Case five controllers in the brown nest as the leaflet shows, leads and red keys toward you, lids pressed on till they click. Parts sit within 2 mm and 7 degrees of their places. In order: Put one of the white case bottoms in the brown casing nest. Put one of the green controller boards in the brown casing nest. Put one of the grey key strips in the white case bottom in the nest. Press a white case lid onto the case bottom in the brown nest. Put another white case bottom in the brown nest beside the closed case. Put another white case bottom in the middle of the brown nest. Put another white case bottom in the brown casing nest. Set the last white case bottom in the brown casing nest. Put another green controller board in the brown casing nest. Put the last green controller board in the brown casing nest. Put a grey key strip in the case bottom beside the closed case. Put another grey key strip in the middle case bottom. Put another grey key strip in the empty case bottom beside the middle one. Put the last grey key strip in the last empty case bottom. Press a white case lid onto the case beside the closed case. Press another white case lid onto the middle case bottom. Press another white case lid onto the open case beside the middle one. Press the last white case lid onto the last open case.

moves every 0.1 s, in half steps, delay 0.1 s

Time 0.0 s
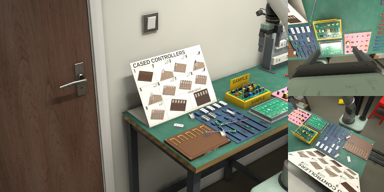C527 R645649658500600500582500557110e647619573

hold
R496502499
R491506494
R476518484
R455534471500500500460
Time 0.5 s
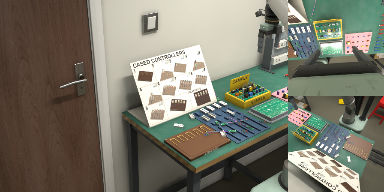C527 R643650658500600500582500557110e647618572

R436550460500500500460
R423560450500500500460
R416566447500500500460
R414566446500500500483
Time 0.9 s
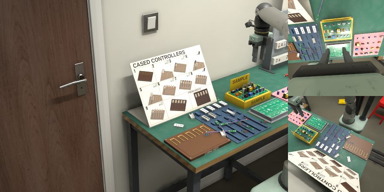C527 R631660650500600500582500557041e645614561

R416566445
R416564445
R416566447
R414566446
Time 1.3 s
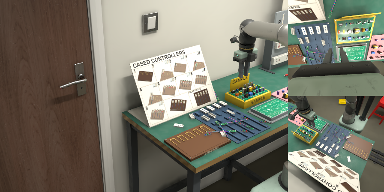C527 R609677636500600500582500557024e642611552

R416566447500498500500
R416566447
R416566447
R416564445
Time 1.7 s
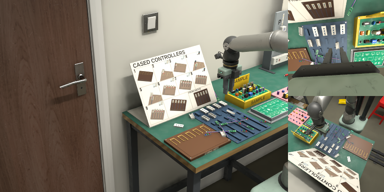C527 R590692624501600500582499558024e639611550

R427558451
R440552461
R460538476
R481526488
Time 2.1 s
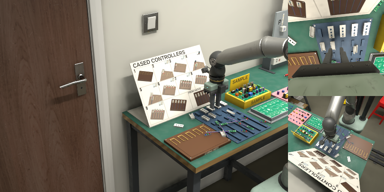C527 R575705614501600500582499558024e633613553

R495516496
R498510499
R498506499
R500502500
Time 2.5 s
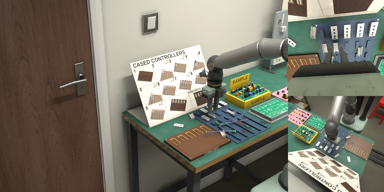C527 R574708613500600500582500558024e632613554

hold
hold
R500500500
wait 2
R500502500
R500506500
R500512500
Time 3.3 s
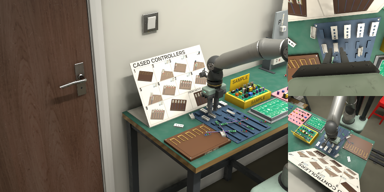C527 R574708613500600500582500558024e632613554

R500518500
R500518500
R500518500
R500514500
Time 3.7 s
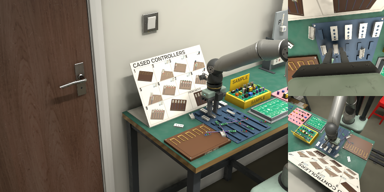C527 R574712613500600500582500558024e631614555

R500508500
hold
hold
R500500500499500502492
hold
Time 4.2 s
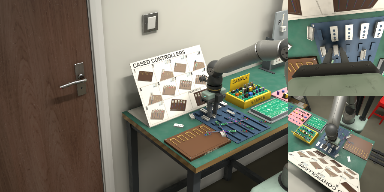C527 R574714613500600500582500558024e631614556

hold
hold
R500500500500500500496
hold
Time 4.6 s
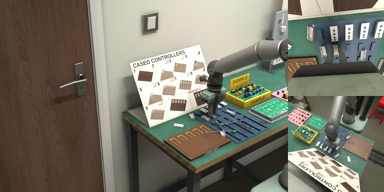C527 R574714613500600500582500558017e631614556

hold
hold
R500492500
R500486500
R497480497
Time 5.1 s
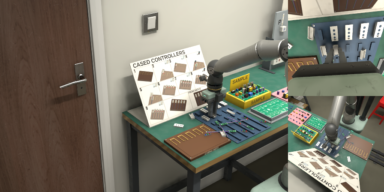C527 R574712613500600500582500558016e631614556

R492480493
R476486473
R458494453
R440498433
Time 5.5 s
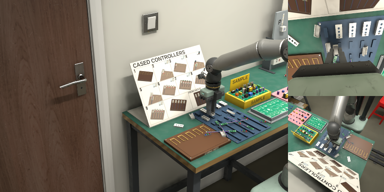C527 R570709609500600500582500557016e631613554

R427498419
R419498412
R419498412
R420500410
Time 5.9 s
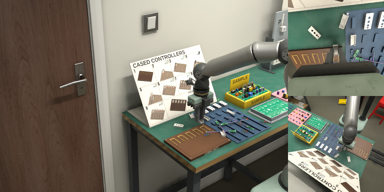C527 R554708591500600500582500557016e627613551

R422500411
R422498411
R424498416
R436500429
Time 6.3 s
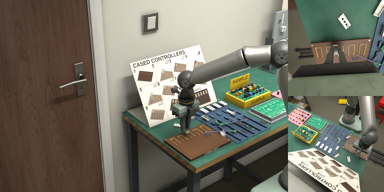C527 R536708571500600500582500557016e619616549

R451504444
R470510467
R486512486
R497510497
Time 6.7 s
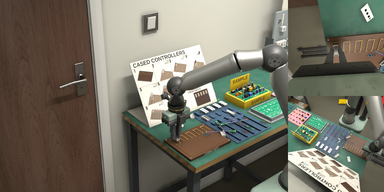C527 R527710561500600500582500558016e611618549

R500508500
hold
hold
hold
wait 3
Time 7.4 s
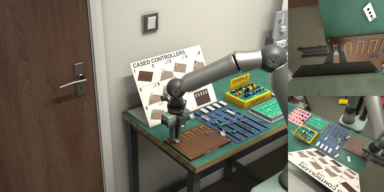C527 R527711561500600500582500558016e610619549

hold
R500502500
R500504500
R500508500
R500510500
R500508500
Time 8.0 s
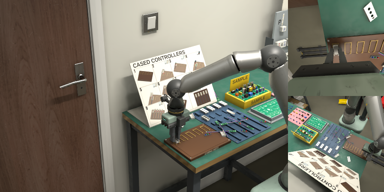C527 R527712561500600500582500558016e610619549

R500506500
hold
hold
R500500500500500500510
hold
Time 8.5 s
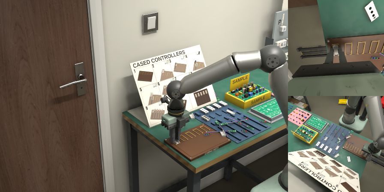C527 R527713561500600500582500558016e610619549

hold
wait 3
R500494500
R502488501
R506482502500498500500
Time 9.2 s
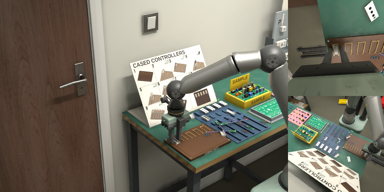C527 R527713561500600500582500558026e610619549

R515480506500490500487
R541484516500472500500
R571490526500454500500
R594490535500440500500
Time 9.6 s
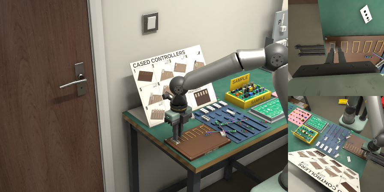C527 R531709562500600500575500566013e615617548

R607490540501432498500
R611490544501428498500
R610490544501428498500
R599492537501436498500
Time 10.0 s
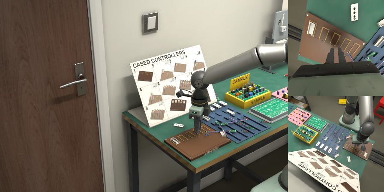C527 R554707571500600500534500594013e631611542

R584498531501446498500
R552504521501466498500
R522510509501484498500
R506512502
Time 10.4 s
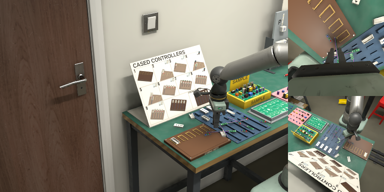C527 R571706578500600500497500600013e641609534

R502508501
R500504500500500500500
hold
hold
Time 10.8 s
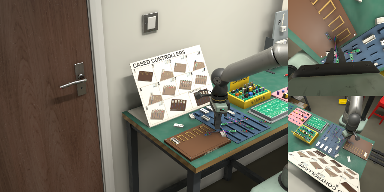C527 R573708578500600501493499600013e641609535

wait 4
R500502500
R500506500503500499500
R500512500
R500516500502498501500
R500518500
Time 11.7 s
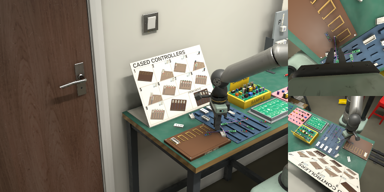C527 R573709578501600502493498600013e640609535

R500516500
R500512500
R500508500
hold
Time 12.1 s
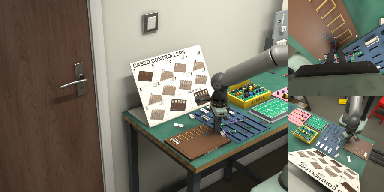C527 R573713578500600502492498600013e639609536

hold
R500500500500500500487
hold
hold
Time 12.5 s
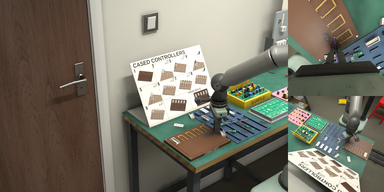C527 R573713578500600502492498600012e639609537

hold
hold
hold
R500496500
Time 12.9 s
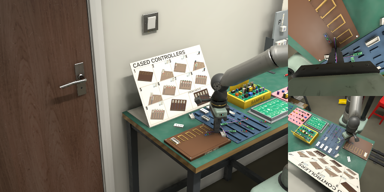C527 R573713578500600502492498600005e639609537

R500490500
R500484500
R500482500
R500484500
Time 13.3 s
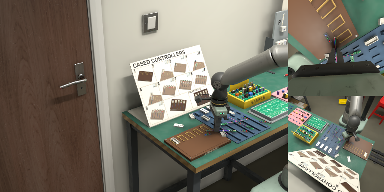C527 R573711578500600502492498600005e640609536

R500490500
R500496500
hold
hold
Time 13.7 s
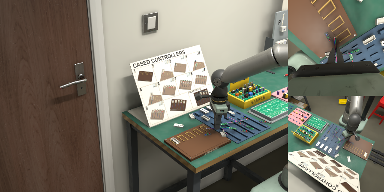C527 R573709578500600502492498600005e641609535

R497500497500494500500
R490498492500486500500
R476498480500464500500
R464498466500438500500
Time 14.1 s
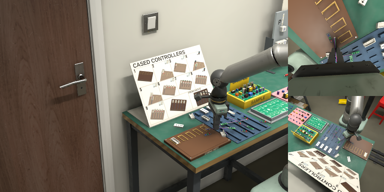C527 R571709577500600502483498599005e641609535

R452496457500418500500
R444496452498408499500
R441496448499402497500
R443496447500400500500
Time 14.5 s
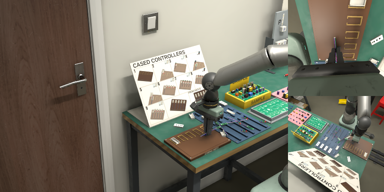C527 R560708567500600501427499569005e637609537

R442496447500400500500
R441496448500402500500
R442496447498402499500e464512531
R445496450500406500500
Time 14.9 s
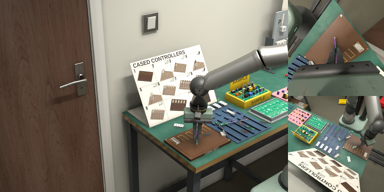C527 R547707555500600501400500499005e630611541

R454500460500420500500
R464504466500438500500
R478508480500462500500
R491510490500484500500
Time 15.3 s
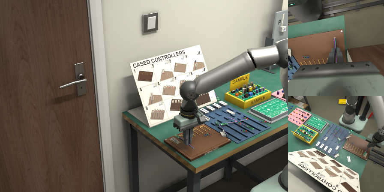C527 R537707547500600501416500446005e622614547

R499510497
R500508500500500500500
hold
R500502500
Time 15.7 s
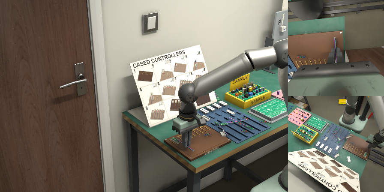C527 R537709546500600501418500443005e620615548

hold
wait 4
R502500501501498503500
R502500501502498505500
R500502500
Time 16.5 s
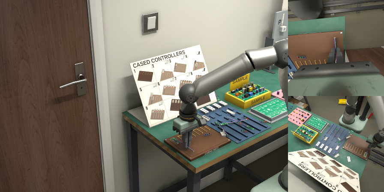C527 R537709546498600502418500442005e621615548

R500506500501500503500
R500510500
R500512500502500501500
R500514500
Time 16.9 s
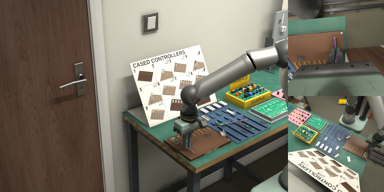C527 R537711546497600503418499442005e621614548

R501512498
R500508500
R500504500
hold
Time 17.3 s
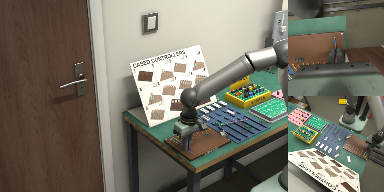C527 R537713546497600503419499442005e620615548

hold
R500500500500500500511
hold
hold
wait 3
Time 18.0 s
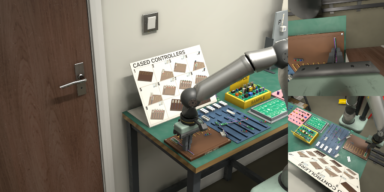C527 R537713546497600503419499442006e620615548

hold
hold
R500494500
R500488500
R503484503
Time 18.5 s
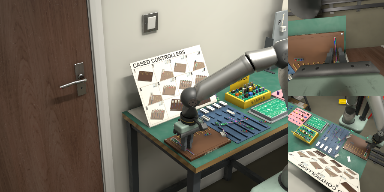C527 R537712546497600503418499442016e620615548

R508482507500502500500
R525484519500508500500
R547490534499512502496
R570494552499518502500
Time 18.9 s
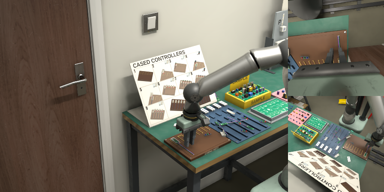C527 R540709548497600503417499444016e624613546

R585494562499524502500
R592494567499526502500
R595492570499526502500
R595492570499526502500
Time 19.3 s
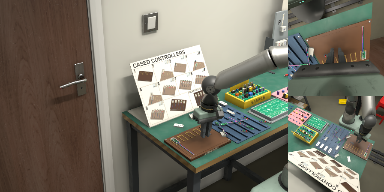C527 R560708563495600503408497461012e638609536

R595492570499524502500
R595494570499524502500
R595494570499526502500
R593494569500526500500
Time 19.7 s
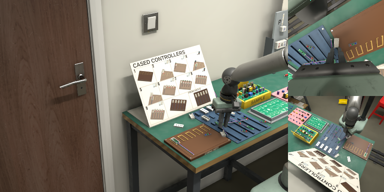C527 R581706579493600503402494480012e647608524

R588494565500524500500
R575496556502520501500
R557502542502516501500
R531508525
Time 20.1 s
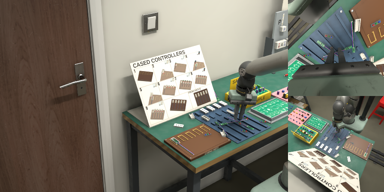C527 R599705592492600505400492497012e649609521

R511512511501504498500
R503510503
R500506500500500500500
R500504500
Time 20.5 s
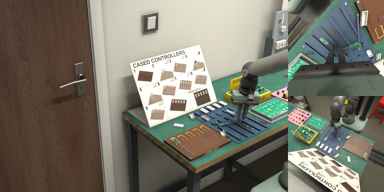C527 R602707594493600505400493500012e649609522

hold
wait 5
R498502499
R498506499
R500512500
